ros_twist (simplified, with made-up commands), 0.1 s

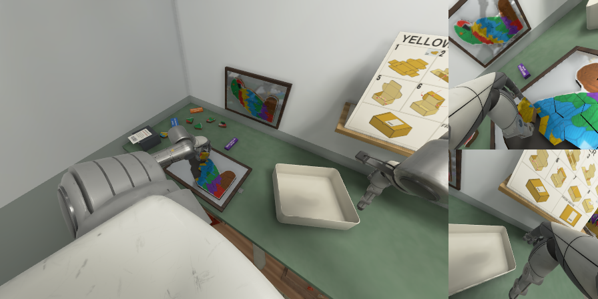R 561 -24 305, 0 0 -100, 100 0 0, 104, tips 9 -10 133, 25 112 135, 7 113 135, -11 113 131. L 391 571 58, 1 0 -100, -98 -20 -1, 37, tips 13 -14 134, 16 -85 135, 7 -48 68, -11 -47 60. Base. Head 50 47. Camera 104 64 720, 44 52 -73, 77 -64 0

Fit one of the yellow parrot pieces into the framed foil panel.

right_twist: {linear: {x: 0.000, y: 0.000, z: 0.000}, angular: {x: 0.00, y: 0.00, z: 0.00}}
right_gripper: {position: 0.104}
right_thumb: {thumb_x: 0.000, thumb_y: 0.000, thumb_z: 0.000}
right_index: {index_x: 0.000, index_y: 0.000, index_z: 0.000}
right_middle: {middle_x: 0.000, middle_y: 0.000, middle_z: 0.000}
right_ring: {ring_x: 0.000, ring_y: 0.000, ring_z: 0.000}
left_twist: {linear: {x: -0.041, y: 0.018, z: -0.020}, angular: {x: 0.00, y: 0.00, z: -0.08}}
left_gripper: {position: 0.022}
left_thumb: {thumb_x: 0.000, thumb_y: 0.000, thumb_z: 0.000}
left_index: {index_x: 0.000, index_y: 0.000, index_z: 0.000}
left_middle: {middle_x: 0.000, middle_y: 0.000, middle_z: 0.000}
left_ring: {ring_x: 0.000, ring_y: 0.000, ring_z: 0.000}
cmd_vel: {linear: {x: 0.000, y: 0.000}, angular: {z: 0.00}}
head: {pan: 0.00, tilt: 0.00}
